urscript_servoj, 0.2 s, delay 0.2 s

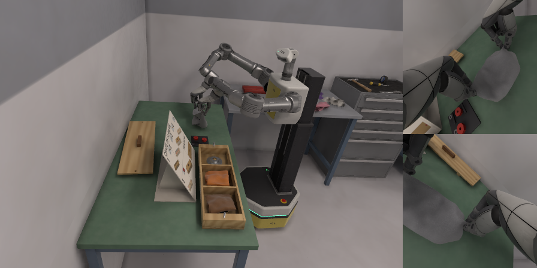R joints 104 57 -97 104 -107 54 -113, 631 -104 114, 0 0 -100, 98 19 0, 0, tips 17 41 135, 18 57 136, 7 49 68, -11 47 60. L joints 89 56 -72 108 -110 69 -122, 597 65 138, 0 0 -100, -95 33 0, 0, tips 17 -43 135, 18 -58 136, 7 -48 68, -11 -47 60. Torso joints 611. Base. Camera 828 1554 866, -13 -85 -51, -99 11 7
servoj([1.8133, 1.0012, -1.6988, 1.8115, -1.8643, 0.9421, -1.9678]) # right
rq_move(255) # right
set_thumb([0.017, 0.041, 0.135]) # right
set_index([0.018, 0.057, 0.136]) # right
set_middle([0.007, 0.049, 0.068]) # right
set_ring([-0.011, 0.047, 0.060]) # right
servoj([1.5584, 0.9721, -1.2581, 1.8814, -1.9199, 1.1958, -2.1373]) # left
rq_move(255) # left
set_thumb([0.017, -0.043, 0.135]) # left
set_index([0.018, -0.058, 0.136]) # left
set_middle([0.007, -0.048, 0.068]) # left
set_ring([-0.011, -0.047, 0.060]) # left
set_torso([0.611])
set_base([0.000, 0.000, 0.0000])

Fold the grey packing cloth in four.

servoj([1.8688, 1.0243, -1.6973, 1.7415, -1.7508, 0.9587, -2.0740]) # right
set_thumb([0.021, 0.072, 0.121]) # right
set_index([0.024, 0.027, 0.121]) # right
servoj([1.6151, 0.9589, -1.2363, 1.7632, -1.8504, 1.2441, -2.1867]) # left
set_thumb([0.021, -0.074, 0.121]) # left
set_index([0.023, -0.026, 0.120]) # left
set_torso([0.609])
